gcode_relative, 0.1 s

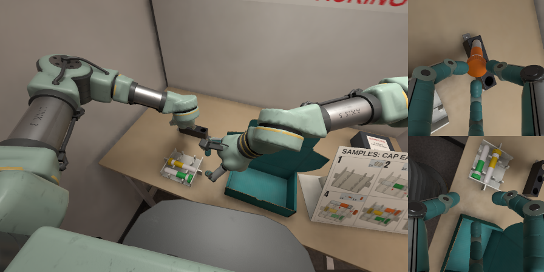R 351 34 242, 13 48 -87, 96 -27 -1, 52, tips 0 -34 146, 30 17 146, -29 17 146. L 589 202 158, 55 25 -80, 82 1 57, 27, tips 0 24 144, 18 -10 143, -17 -10 143. Base. Camera 103 15 663, 63 12 -77, 19 -98 0

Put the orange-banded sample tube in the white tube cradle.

T1 G91 G1 X0.0 Y0.0 Z0.0 A0.0 B0.0 C0.0 S51.6
T2 G91 G1 X2.9 Y1.6 Z-2.7 A0.0 B0.0 C0.0 S48.0
